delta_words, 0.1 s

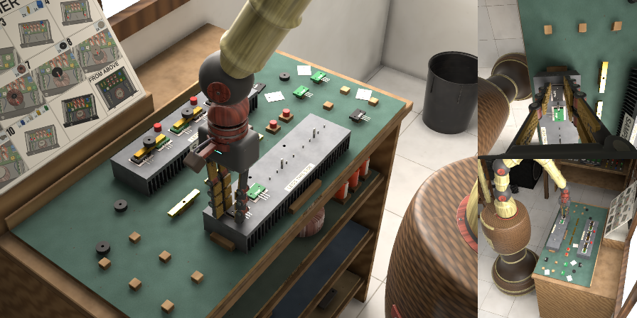R -28 805 768, 0 100 0, -79 0 61, 27. Base. Camera 890, -1 67 74, 100 2 0

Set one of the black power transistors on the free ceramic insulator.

R left 1 up 8 tipaway 0
